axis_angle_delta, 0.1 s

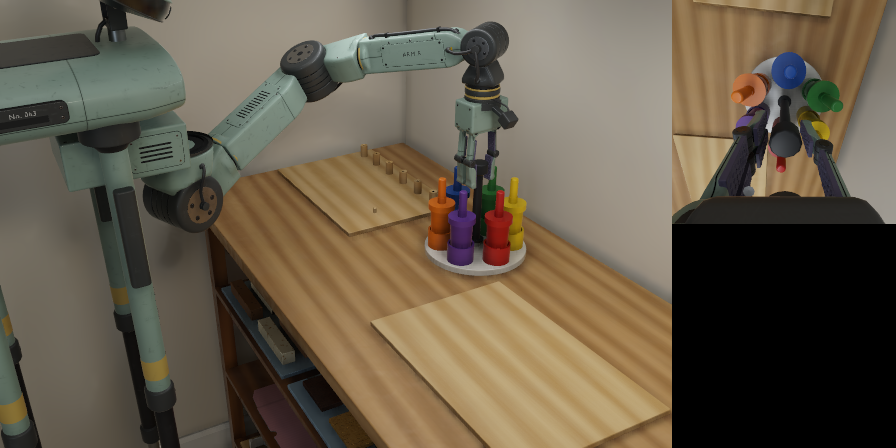R 751 -183 170, 0 0 -100, 100 9 0, 42. Base. Camera -53 -1269 747, 37 81 -45, 90 -43 -3

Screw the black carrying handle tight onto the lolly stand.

position: 0.0 0.1 -0.1; gripper: 1.5
base: 0.0 0.0 0.0
